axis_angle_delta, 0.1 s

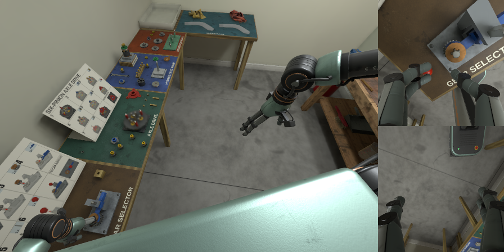R 366 -364 398, 0 0 -100, 0 100 0, 126, tips 0 -75 146, 12 74 147, -12 74 147. L 231 397 111, 1 7 -100, 42 -90 -7, 34, tips 0 26 145, 12 -25 146, -12 -25 146. Base. Camera 120 -18 884, 54 -14 -83, -25 -97 0

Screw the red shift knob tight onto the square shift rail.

right position: 0.0 0.0 0.0; rotation: -0.91 -0.40 -0.08 0.1
left position: -3.8 1.7 -2.2; rotation: -0.44 -0.02 0.90 7.2; gripper: 3.6; thumb: 0.0 0.1 0.0; index: 0.0 -0.1 0.0; middle: 0.0 -0.1 0.0
base: 0.0 0.0 0.0
